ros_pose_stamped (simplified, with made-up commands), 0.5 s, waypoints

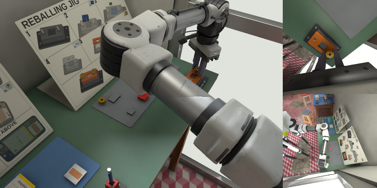R 493 -448 49, 0 -1 -100, 79 -61 0, 24. Base. Camera 397 197 546, 31 -62 -72, -88 -48 3
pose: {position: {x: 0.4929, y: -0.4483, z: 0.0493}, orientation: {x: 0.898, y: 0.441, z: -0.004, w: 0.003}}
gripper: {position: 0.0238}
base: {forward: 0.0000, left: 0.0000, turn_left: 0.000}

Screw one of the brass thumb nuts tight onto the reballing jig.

pose: {position: {x: 0.4936, y: -0.4467, z: 0.0492}, orientation: {x: 0.730, y: 0.684, z: -0.001, w: 0.003}}
gripper: {position: 0.0388}
